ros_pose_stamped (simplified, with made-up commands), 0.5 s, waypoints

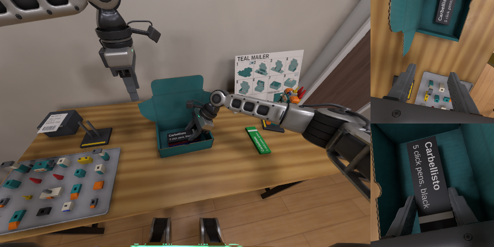R 464 -19 810, -12 52 -85, 97 23 0, 49. L 441 152 1053, 0 1 -100, -97 -23 0, 50. Base. Head 0 48. Camera 119 0 1262, 67 0 -74, 0 -100 0
right_pose: {position: {x: 0.4638, y: -0.0190, z: 0.8102}, orientation: {x: -0.597, y: -0.753, z: -0.171, w: 0.218}}
right_gripper: {position: 0.0491}
left_pose: {position: {x: 0.4412, y: 0.1524, z: 1.0529}, orientation: {x: -0.783, y: 0.622, z: 0.000, w: 0.003}}
left_gripper: {position: 0.0502}
base: {forward: 0.0000, left: 0.0000, turn_left: 0.000}
head: {pan: 0.001, tilt: 0.838}

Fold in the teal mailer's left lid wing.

right_pose: {position: {x: 0.4640, y: -0.0189, z: 0.8100}, orientation: {x: -0.597, y: -0.753, z: -0.171, w: 0.218}}
right_gripper: {position: 0.0621}
left_pose: {position: {x: 0.5158, y: 0.0566, z: 1.0672}, orientation: {x: -0.783, y: 0.622, z: -0.001, w: 0.004}}
base: {forward: 0.0001, left: 0.0000, turn_left: 0.000}
